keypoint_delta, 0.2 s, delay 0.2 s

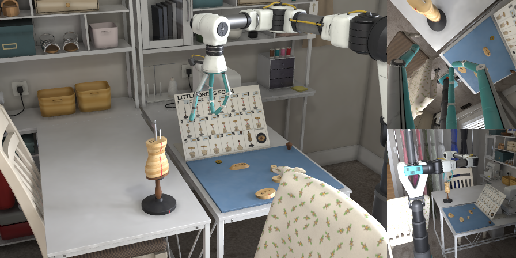R 62 575 1511, -1 100 1, 77 1 64, 64, tips 0 -98 199, 7 4 200, -8 4 199. Base. Camera 1698, -1 39 92, 100 1 0

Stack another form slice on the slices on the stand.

R606597522503501506502501493t500501500i501500500m500500500 B500500500
